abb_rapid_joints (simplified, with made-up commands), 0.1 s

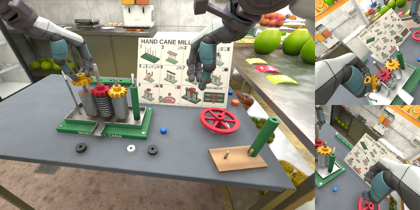R joints 142 46 -79 123 76 -85 63, 669 -62 215, 1 0 -100, 96 26 1, 31, tips 22 32 153, 34 84 155, 9 84 154. L joints -10 106 67 119 90 -67 29, 678 331 209, 1 1 -100, -96 30 -1, 18, tips 22 -41 152, 34 -80 154, 9 -78 154. Torso joints 235. Base. Head 8 36. Camera 279 11 396, 80 11 -59, 13 -99 0
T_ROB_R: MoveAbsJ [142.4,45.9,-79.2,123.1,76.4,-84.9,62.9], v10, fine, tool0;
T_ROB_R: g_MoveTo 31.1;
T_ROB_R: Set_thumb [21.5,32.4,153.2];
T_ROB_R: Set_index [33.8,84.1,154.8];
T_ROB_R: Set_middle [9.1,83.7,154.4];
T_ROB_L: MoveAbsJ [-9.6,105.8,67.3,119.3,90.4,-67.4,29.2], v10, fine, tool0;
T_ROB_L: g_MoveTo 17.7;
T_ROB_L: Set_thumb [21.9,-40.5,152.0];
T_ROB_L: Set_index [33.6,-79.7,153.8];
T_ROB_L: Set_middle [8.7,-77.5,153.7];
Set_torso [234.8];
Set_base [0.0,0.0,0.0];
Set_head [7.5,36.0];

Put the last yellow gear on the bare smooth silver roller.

T_ROB_R: MoveAbsJ [142.3,46.0,-79.3,123.1,76.3,-84.8,62.9], v10, fine, tool0;
T_ROB_R: g_MoveTo 31.3;
T_ROB_R: Set_thumb [21.7,31.9,153.4];
T_ROB_R: Set_index [33.8,84.2,154.8];
T_ROB_R: Set_middle [9.3,84.3,154.5];
T_ROB_L: MoveAbsJ [-13.1,104.8,68.6,120.6,88.0,-66.2,30.0], v150, fine, tool0;
T_ROB_L: g_MoveTo 2.6;
T_ROB_L: Set_thumb [23.7,-57.8,145.9];
T_ROB_L: Set_index [32.3,-69.7,150.8];
T_ROB_L: Set_middle [8.0,-69.3,150.0];
Set_torso [236.0];
Set_base [0.0,0.1,0.0];
Set_head [7.7,36.0];
